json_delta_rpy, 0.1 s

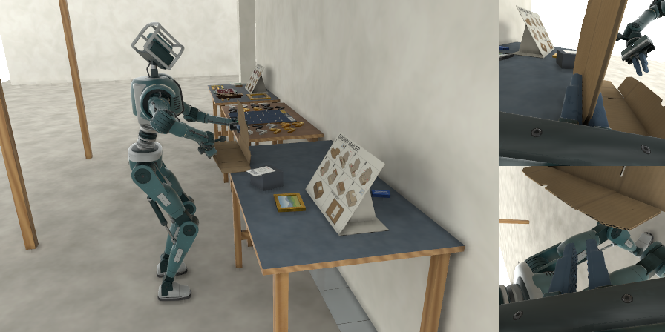R 262 -181 911, -2 82 -57, 49 -49 -72, 13. L 487 119 953, -2 -99 13, -100 0 -9, 3. Base. Camera 172 -2210 1567, 14 93 -34, 99 -16 -2

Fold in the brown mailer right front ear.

{"right": {"position": {"x": -3.4, "y": -2.6, "z": -4.6}, "rotation": {"roll": 0.2, "pitch": 9.3, "yaw": -6.1}}, "left": {"grip": 0.00}}
